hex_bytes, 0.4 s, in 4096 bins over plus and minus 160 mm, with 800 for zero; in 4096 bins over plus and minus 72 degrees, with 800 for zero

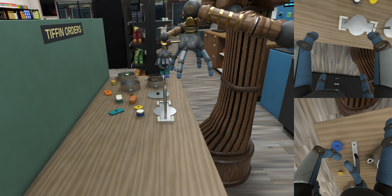R 148 450 1810, -1 100 -1, -84 -1 -54, 17, tips 0 -19 162, 146 0 157, 0 18 162, -146 0 158. L 208 259 989, 0 100 0, -78 0 62, 195, tips 0 110 179, 110 0 179, 0 -110 179, -110 0 179. Base. Camera 537, -2 38 93, 100 5 0

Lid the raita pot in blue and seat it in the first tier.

77F6E58347FF7FE7F7E988008008008008008008008008008008008008038048018008008000008008008008008008008008008008008008007FF801801
